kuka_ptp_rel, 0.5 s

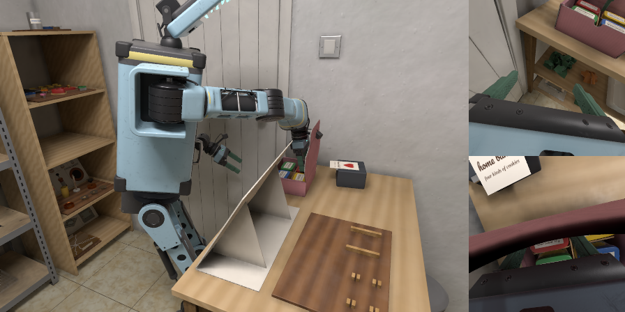R joints 92 -16 -118 42 92 -67 96, 543 60 872, 17 -11 -98, -56 -83 0, 84. L joints -32 18 -5 130 8 -30 1, 280 231 817, 79 -21 -57, -26 -97 0, 110. Torso joints 505. Base. Camera 67 -1059 1418, 14 91 -39, 99 -16 -3

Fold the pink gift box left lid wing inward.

R: PTP_REL {A1 12.45, A2 8.53, A3 6.44, A4 24.81, A5 -0.23, A6 -4.50, A7 3.20}
L: PTP_REL {A1 0.03, A2 0.02, A3 -0.01, A4 -0.06, A5 0.03, A6 -0.01, A7 0.01}
